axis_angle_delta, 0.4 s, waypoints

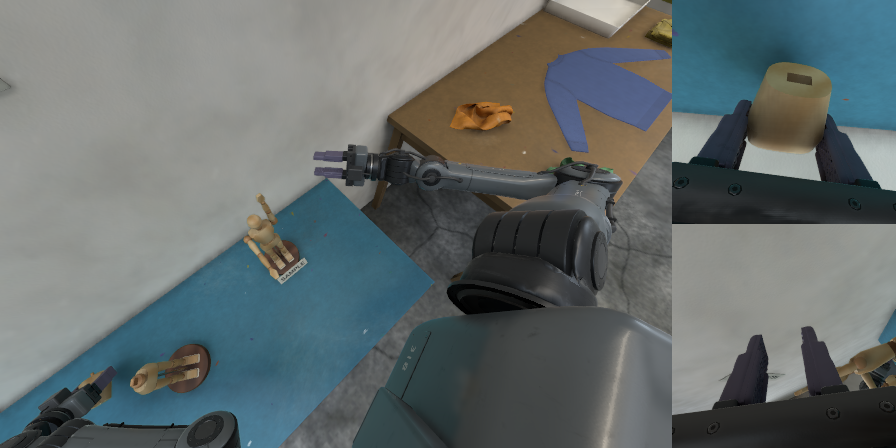R 446 -352 321, 88 47 -2, -20 33 -92, 34. L 653 414 77, 49 -20 -85, 39 92 1, 60. Base. Camera 193 -50 810, 22 -34 -91, -83 -55 0

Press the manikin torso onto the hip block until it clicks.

right position: 0.0 0.0 0.0
left position: -2.0 1.6 9.7; rotation: 0.56 -0.31 0.77 23.5; gripper: 5.1
base: 0.0 0.0 0.0
